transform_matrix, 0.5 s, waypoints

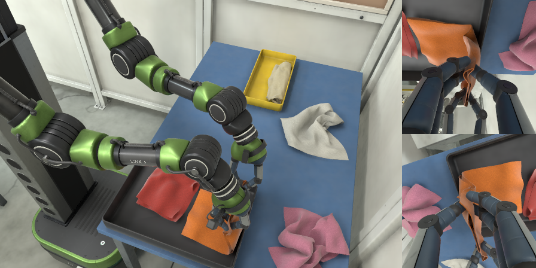R 722 -148 137, 5 -1 -100, -99 14 -6, 0, tips 0 -8 145, 12 4 146, -12 5 148. L 719 -37 143, 6 -34 -94, 100 1 6, 0, tips 0 7 147, 12 -6 148, -12 -5 148. Base. Camera 790 -508 892, -25 61 -75, 93 38 0
right matrix: -0.144 -0.988 0.055 0.722 -0.990 0.144 -0.008 -0.148 0.000 -0.055 -0.998 0.137; gripper: 0.000; thumb: 0.000 -0.008 0.145; index: 0.012 0.004 0.146; middle: -0.012 0.005 0.148
left matrix: 0.005 0.998 0.058 0.719 0.940 0.015 -0.340 -0.037 -0.340 0.057 -0.939 0.143; gripper: 0.000; thumb: 0.000 0.007 0.147; index: 0.012 -0.006 0.148; middle: -0.012 -0.005 0.148
base: 0.000 0.000 0.000

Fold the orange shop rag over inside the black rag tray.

right matrix: -0.125 -0.977 0.172 0.681 -0.991 0.130 0.016 -0.148 -0.038 -0.169 -0.985 0.110; thumb: 0.000 0.016 0.132; index: 0.012 -0.012 0.137; middle: -0.012 -0.016 0.137
left matrix: 0.041 0.986 0.162 0.676 0.952 0.011 -0.305 -0.036 -0.302 0.166 -0.939 0.116; thumb: 0.000 -0.020 0.131; index: 0.012 0.015 0.137; middle: -0.012 0.014 0.136
